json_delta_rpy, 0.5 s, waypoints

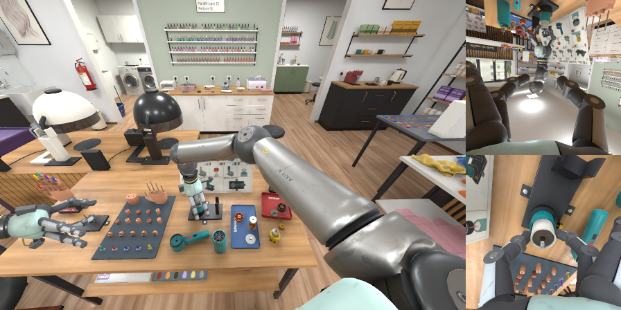R 642 -60 99, -1 -1 -100, -100 -8 1, 36, tips 0 -28 145, 23 102 129, 0 26 146, -23 103 129. L 584 266 294, 16 -93 -34, 98 17 0, 44, tips 0 31 145, 23 -101 131, 0 -30 147, -23 -101 131. Base. Head -24 36. Camera 136 -32 728, 74 -32 -59, -40 -92 0

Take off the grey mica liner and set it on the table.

{"right": {"position": {"x": 0.5, "y": 0.7, "z": 20.2}, "grip": 0.13, "thumb": {"thumb_x": 0.0, "thumb_y": 42.7, "thumb_z": -24.6}, "index": {"index_x": 0.0, "index_y": -11.0, "index_z": 9.4}, "middle": {"middle_x": 0.0, "middle_y": -56.5, "middle_z": -41.0}, "ring": {"ring_x": 0.0, "ring_y": -11.0, "ring_z": 9.4}}, "left": {"position": {"x": -0.1, "y": -0.7, "z": 0.2}, "rotation": {"roll": -0.2, "pitch": -0.3, "yaw": -0.2}, "thumb": {"thumb_x": 0.0, "thumb_y": -0.1, "thumb_z": 0.1}, "index": {"index_x": 0.0, "index_y": -2.2, "index_z": -2.2}, "middle": {"middle_x": 0.0, "middle_y": 0.1, "middle_z": 0.1}, "ring": {"ring_x": 0.0, "ring_y": -2.3, "ring_z": -2.3}}, "base": {"forward": 0.1, "left": 0.3, "turn_left": 0.0}, "head": {"pan": 0.2, "tilt": 0.0}}
